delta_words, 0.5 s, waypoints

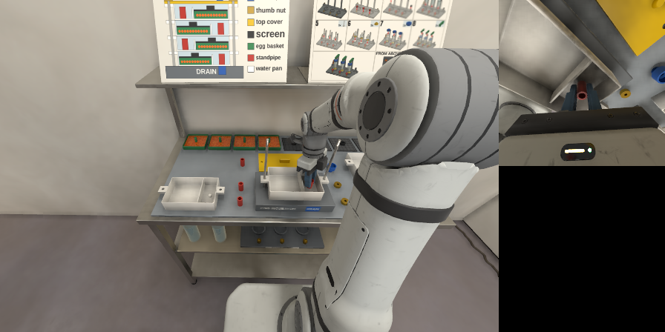R 217 491 442, 12 98 -13, 69 1 72, 18. Base. Head 1 43. Camera 572, 0 68 73, 100 0 0

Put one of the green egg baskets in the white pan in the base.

R right 0 open 15 B500500500
